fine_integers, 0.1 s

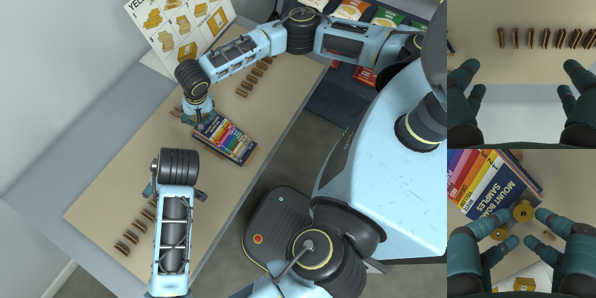R 505 7 941, 8 -9 -99, 72 69 -1, 27, tips 19 -20 130, 19 24 131, -19 11 127, -19 -11 127. L 432 239 1019, 34 1 -94, -1 100 1, 98, tips 19 57 131, 19 -57 131, -19 -57 132, -19 57 131. Base. Camera 195 329 1674, 23 -34 -91, -83 -55 -1
50501,723,94139,11875,27885,-794,2721,1854,-1972,12998,1857,2368,13088,-1857,1051,12673,-1857,-1060,12683,43227,23926,101906,-67,27926,120,9828,1854,5741,13099,1857,-5707,13111,-1857,-5661,13155,-1857,5714,13111,0,0,0

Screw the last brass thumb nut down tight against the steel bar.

50537,894,95377,11870,27889,-801,2653,1854,-2072,13098,1857,2169,13088,-1857,1751,12973,-1857,-1760,12983,43216,23927,101910,-66,27924,117,9846,1854,5810,13073,1857,-5714,13104,-1857,-5695,13147,-1857,5746,13103,-15,8,1
